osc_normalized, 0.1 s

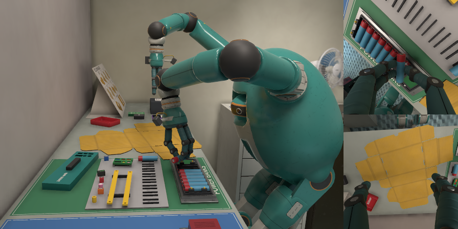R 466 -130 210, 0 0 -100, 0 100 0, 126, tips 0 -75 146, 12 74 147, -12 74 147. L 410 257 59, -18 22 -96, 60 -75 -28, 13, tips 0 15 145, 12 -15 147, -12 -15 146. Base. Camera 538 1155 386, -11 -97 -22, -99 10 3

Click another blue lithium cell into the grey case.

[0.000, 0.000, 0.000, 0.000, 0.000, 0.000, -1.00, 0.000, 0.000, 0.000, 0.000, 0.000, 0.000, 0.000, 0.000, 0.000, -0.047, 0.028, -0.005, 0.034, 0.015, -0.271, 1.00, 0.000, 0.000, 0.000, 0.000, 0.000, 0.000, 0.000, 0.000, 0.000, 0.000, 0.000, 0.000]
